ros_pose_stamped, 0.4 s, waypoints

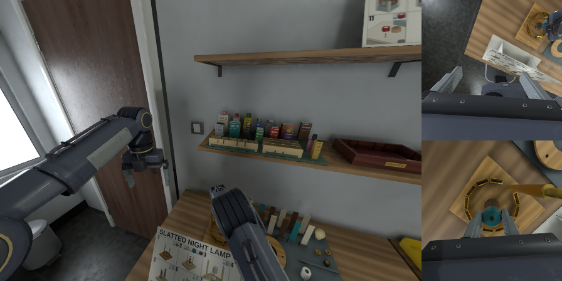R 573 -99 877, 6 -15 -99, -92 -40 0, 35. L 457 186 1260, 0 0 -100, 0 -100 0, 110. Base. Camera 66 -4 1591, 91 -5 -41, -5 -100 0
right_pose: {position: {x: 0.5734, y: -0.0988, z: 0.8765}, orientation: {x: 0.834, y: -0.546, z: 0.067, w: 0.044}}
right_gripper: {position: 0.0350}
left_pose: {position: {x: 0.4568, y: 0.1864, z: 1.2601}, orientation: {x: 1.000, y: 0.000, z: -0.001, w: 0.000}}
left_gripper: {position: 0.1100}
base: {forward: 0.0000, left: 0.0000, turn_left: 0.000}

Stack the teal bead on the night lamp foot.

right_pose: {position: {x: 0.5741, y: -0.0989, z: 0.8711}, orientation: {x: 0.834, y: -0.546, z: 0.067, w: 0.044}}
right_gripper: {position: 0.0260}
left_pose: {position: {x: 0.4567, y: 0.1864, z: 1.2601}, orientation: {x: 1.000, y: 0.000, z: 0.000, w: 0.000}}
base: {forward: 0.0001, left: 0.0000, turn_left: 0.001}
